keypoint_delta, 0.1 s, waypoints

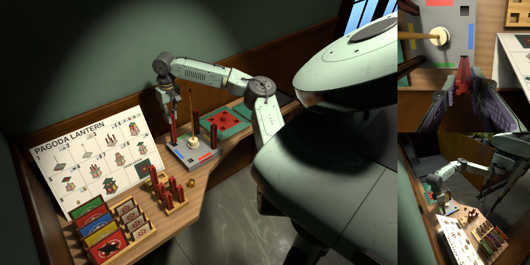R -142 690 902, 0 100 0, -81 0 -59, 21. Base. Camera 889, -2 66 75, 100 4 0

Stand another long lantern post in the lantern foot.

R498514500492500494509500507 B500500500
